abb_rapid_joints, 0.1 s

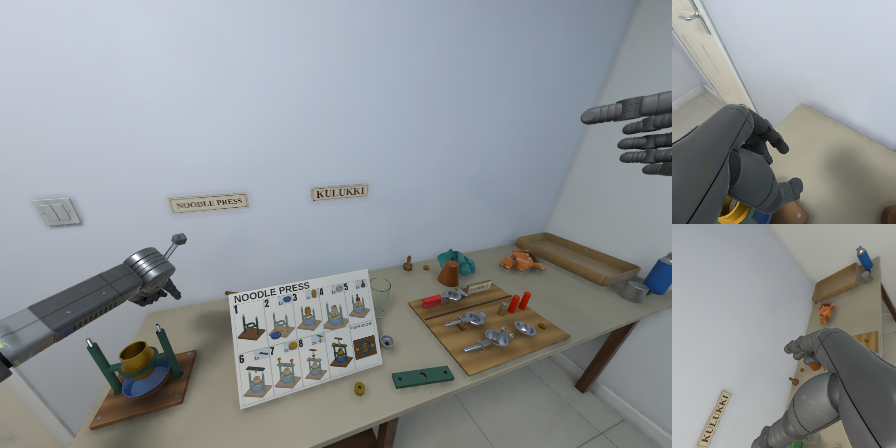R joints 33 131 18 126 -87 58 -30, 350 -294 696, 87 45 -21, 43 -89 -15, 96, tips 15 -12 123, 21 106 124, 4 106 125, -13 107 122, -28 104 102. L joints 76 59 -76 80 41 -78 111, 589 502 238, 40 -7 -91, -18 -98 0, 18, tips 15 -24 124, 15 -70 126, 6 -43 74, -10 -40 66, -22 -39 60. Torso joints 367. Base. Camera 81 7 694, 92 2 -40, 2 -100 0
T_ROB_R: MoveAbsJ [33.3,130.8,18.1,125.8,-87.2,57.5,-29.8], vmax, fine, tool0;
T_ROB_R: g_MoveTo 96.0;
T_ROB_R: Set_thumb [14.9,-12.0,123.1];
T_ROB_R: Set_index [21.1,105.6,124.2];
T_ROB_R: Set_middle [3.9,106.3,125.3];
T_ROB_R: Set_ring [-12.6,106.7,121.6];
T_ROB_R: Set_little [-28.1,104.4,102.2];
T_ROB_L: MoveAbsJ [76.2,59.4,-75.6,80.1,41.1,-77.8,111.4], vmax, fine, tool0;
T_ROB_L: g_MoveTo 18.1;
T_ROB_L: Set_thumb [15.2,-23.7,124.1];
T_ROB_L: Set_index [15.1,-70.3,125.8];
T_ROB_L: Set_middle [6.3,-43.3,73.9];
T_ROB_L: Set_ring [-9.7,-40.2,65.8];
T_ROB_L: Set_little [-21.6,-39.1,59.7];
Set_torso [366.6];
Set_base [0.0,0.0,0.0];

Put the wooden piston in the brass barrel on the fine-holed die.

T_ROB_R: MoveAbsJ [33.2,130.6,17.8,125.6,-87.4,57.4,-30.0], vmax, fine, tool0;
T_ROB_L: MoveAbsJ [76.3,59.1,-75.7,79.9,41.0,-78.0,111.5], vmax, fine, tool0;
T_ROB_L: g_MoveTo 18.4;
T_ROB_L: Set_thumb [14.5,-23.2,125.0];
T_ROB_L: Set_index [14.8,-70.6,125.8];
T_ROB_L: Set_middle [6.2,-43.3,73.9];
T_ROB_L: Set_ring [-9.8,-40.2,65.9];
T_ROB_L: Set_little [-21.4,-39.1,59.8];
Set_base [17.6,-22.0,-0.7];
